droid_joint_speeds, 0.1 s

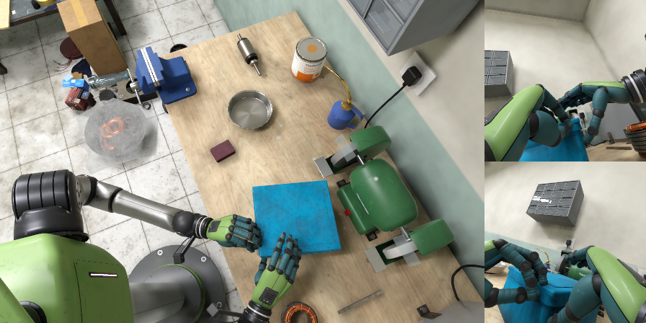R joints 16 32 -46 117 9 -7 41, 474 39 119, 42 76 -50, 51 26 82, 96, tips 11 -12 122, 21 106 124, 4 106 125, -13 107 122, -28 104 102. L joints -16 23 -26 119 22 22 3, 428 55 106, 78 -60 -19, -28 -5 -96, 0, tips 6 -36 123, 20 -37 116, 5 -58 126, -13 -60 121, -30 -59 109. Camera 380 -16 953, 9 35 -93, 97 -25 -1

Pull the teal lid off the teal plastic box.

[0.00, 0.00, 0.00, 0.00, 0.00, 0.00, 0.00, 0.08, 0.000, 0.000, 0.000, 0.000, 0.000, 0.000, 0.000, 0.000, 0.000, 0.000, 0.000, 0.000, 0.000, 0.000, 0.000, -0.01, -0.03, 0.03, 0.07, 0.04, -0.10, 0.01, 1.00, 0.000, 0.000, 0.000, 0.000, 0.000, 0.000, 0.000, 0.000, 0.000, 0.000, 0.000, 0.000, 0.000, 0.000, 0.000]
